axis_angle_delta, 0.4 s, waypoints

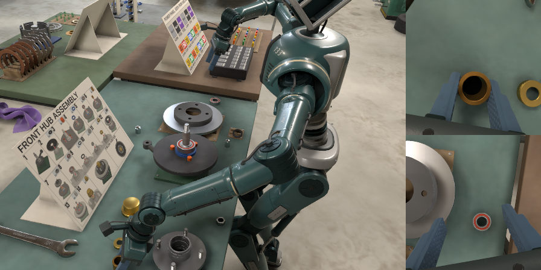R 393 -246 195, 31 11 -94, 35 -94 0, 70. L 418 660 23, 38 15 -91, 34 -94 -1, 33. Base. Camera 126 1195 845, 15 -81 -57, -97 -23 6

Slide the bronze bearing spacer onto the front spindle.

right position: 0.0 0.0 0.0
left position: -0.2 -2.7 4.4; rotation: -0.09 -0.03 -1.00 4.8; gripper: 2.2
base: 0.0 0.0 0.0
